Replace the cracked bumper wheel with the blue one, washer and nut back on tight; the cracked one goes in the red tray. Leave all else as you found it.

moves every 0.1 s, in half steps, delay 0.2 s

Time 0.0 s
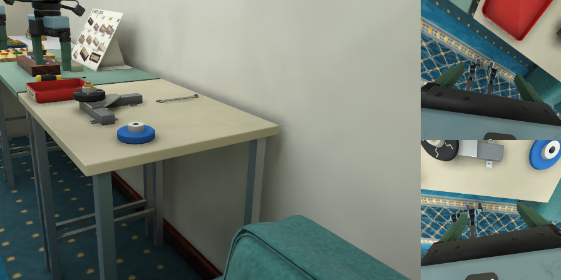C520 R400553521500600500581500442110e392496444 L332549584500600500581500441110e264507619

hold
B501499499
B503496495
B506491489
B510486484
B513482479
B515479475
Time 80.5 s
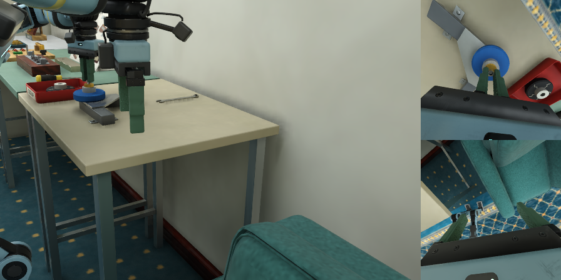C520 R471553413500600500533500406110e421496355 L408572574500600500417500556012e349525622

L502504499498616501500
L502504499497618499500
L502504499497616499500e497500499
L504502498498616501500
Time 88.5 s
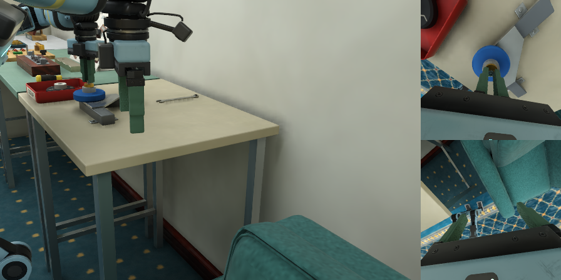C520 R471553413500600500533500406110e421495355 L408572574500600501587501451012e349527622

L504500498499616498500
L504500500500618500500
L503500501498618501500
L503500501497610499500
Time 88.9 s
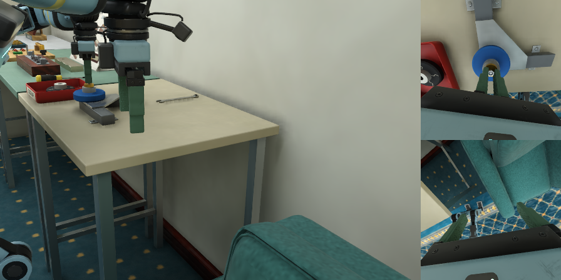C520 R471553413500600500533500406110e421496355 L408572574500600500509500400012e350527622

L503500501499568498500
hold
L503500501500506500500
hold
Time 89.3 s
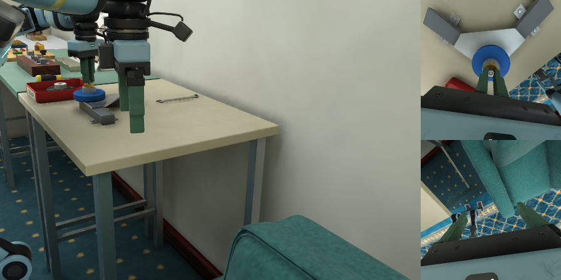C520 R471553413500600500533500406110e421496355 L408572574500600500450500414012e349528622

hold
L503500501501500497510
L503500501501500497508
L502500499500500500500
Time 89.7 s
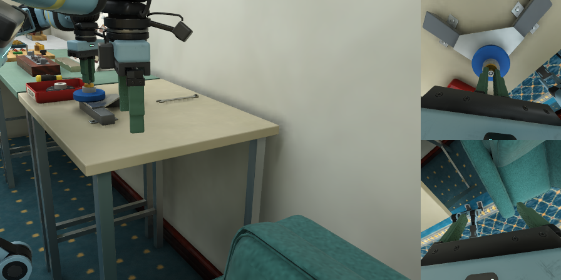C520 R471553413500600500533500406110e421496355 L408572574499600500447499415012e350528622

hold
L500500500500492500500
L500500500500452500500e497494499
L500500500500408500500
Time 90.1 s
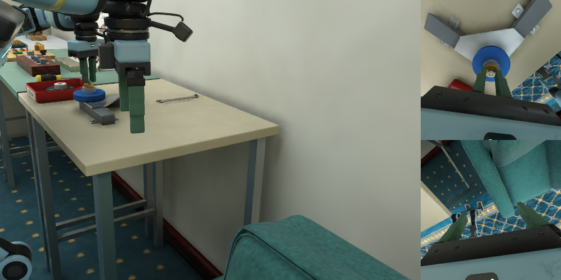C520 R472553413500600500533500406110e421496355 L409572574500600500448500415020e350528622

L500500500500388500500
L500500500500384500500e497496499
L500500500500384500500
L500500500500386500500
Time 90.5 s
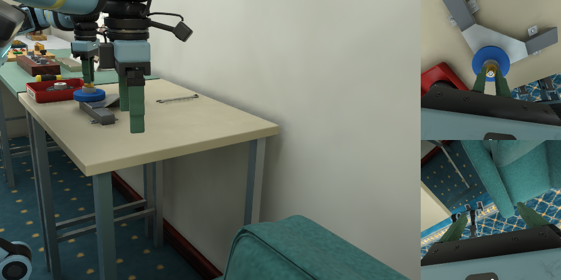C520 R472553413500600500533500406110e421495355 L409572574500600500502500400020e349528622

L500500500500384500500e497494499
L500500500502384499500
L500500500502384499500
L500500500500386500500
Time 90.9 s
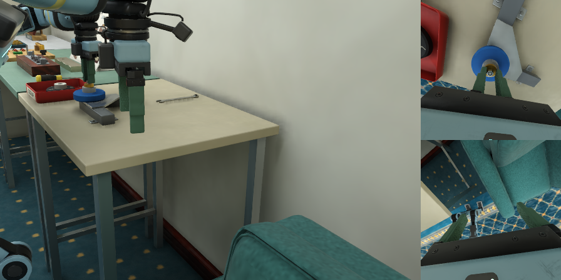C520 R472553413500600500533500406110e421495355 L409572574500600500578500437020e349527622

L500500500500384500500e499492498
L500500500500384500500
L500500500500384500500
L500500500500382500500
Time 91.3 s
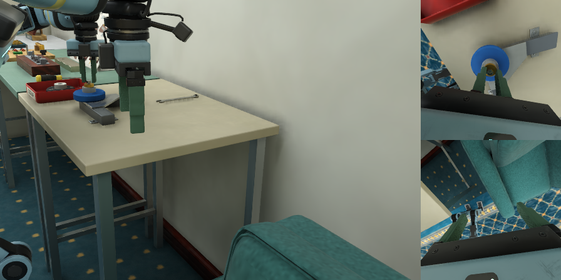C520 R472553413500600500533500406110e421496355 L409572574500600500598500519020e349526622

L500500500500384500500
L500500500502386499500e499490498
L500500500502386499500
L500500500500386500500
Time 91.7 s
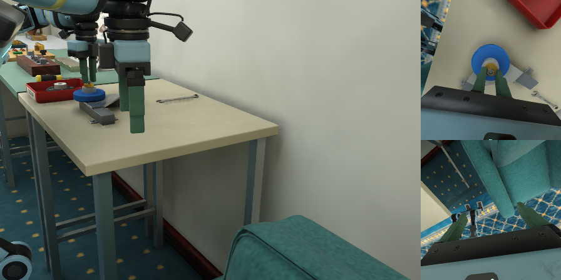C520 R472553413500600500533500406110e421496355 L409572574500600500548500588020e349526622

L500500500500384500500
L500500500500384500500
L501500497500384500500e498494501
L500500500500384500500
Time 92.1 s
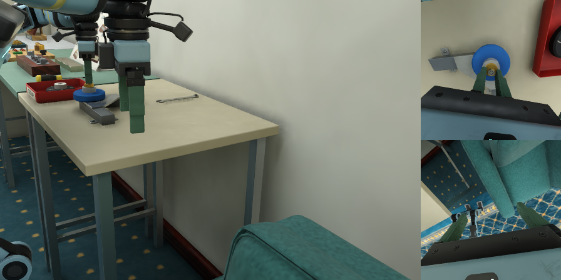C520 R472553413500600500533500406110e421496355 L409572574500600500464500593020e349525622

L500500500503384501500
L500500500501394502500
L500500500500434500500e501494497
L500500500500476500500
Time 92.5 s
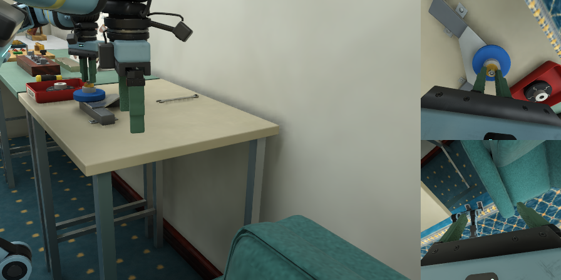C520 R471553413500600500533500406110e421495355 L409572574500600500405500532020e349525622

hold
hold
L500500500500500500480
hold
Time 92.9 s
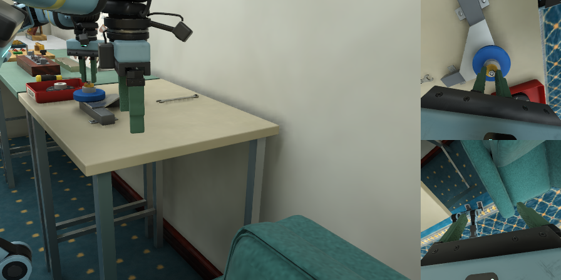C520 R471553413500600500533500406110e421495355 L409572574500600500400500503020e349524622

hold
hold
L504500500499508498500
L504500500499548498500
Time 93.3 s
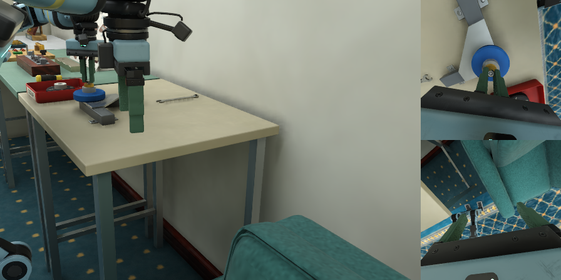C520 R471553413500600500533500406110e421495355 L408572574499600500400499503012e349524622

L504500500499592498500
L504500500499612498500
L504500500499616498500e498500501
L504500500499618498500
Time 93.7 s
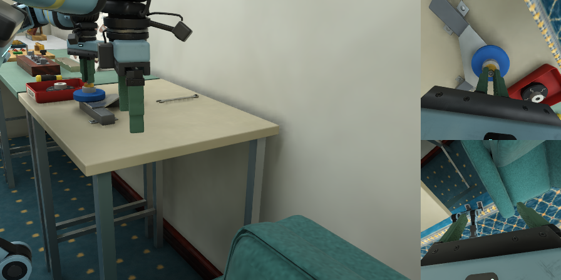C520 R471553413500600500533500406110e421495355 L408572574499600500411499546012e349525622

L506500499499618498500
L506500499497618499500e500502500
L506500499497616499500
L506500499499616498500
